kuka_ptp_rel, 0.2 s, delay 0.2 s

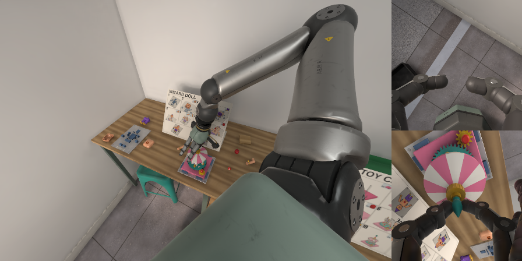R joints -38 125 26 135 -53 2 60, 409 -291 169, 14 6 -99, -12 99 4, 7, tips 0 -13 143, 23 78 145, 0 12 146, -23 84 143. L joints 103 122 -120 127 -61 -39 -129, 273 598 72, 26 36 -89, 82 -58 1, 20, tips 0 20 129, 23 -103 129, 0 -18 130, -23 -103 129. Torso joints 749. Base. Head -38 46. Camera 113 -48 677, 55 -43 -72, -62 -79 0

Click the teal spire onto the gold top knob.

R: PTP_REL {A1 1.42, A2 -0.22, A3 0.03, A4 0.45, A5 -0.72, A6 0.95, A7 0.28}
R: GRIP(0.0)
L: PTP_REL {A1 -0.03, A2 0.17, A3 0.08, A4 0.04, A5 0.06, A6 0.05, A7 -0.16}
L: GRIP(20.6)
